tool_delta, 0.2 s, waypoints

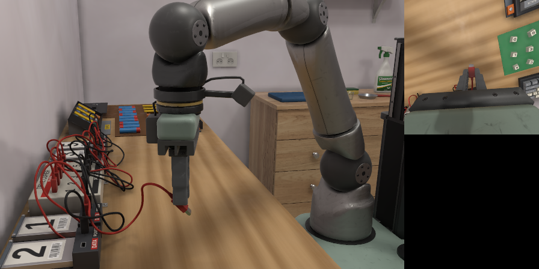R -29 231 558, 1 100 0, -5 0 -100, 15. Camera 335, 0 25 97, 100 0 0

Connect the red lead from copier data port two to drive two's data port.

R473503497500481494485
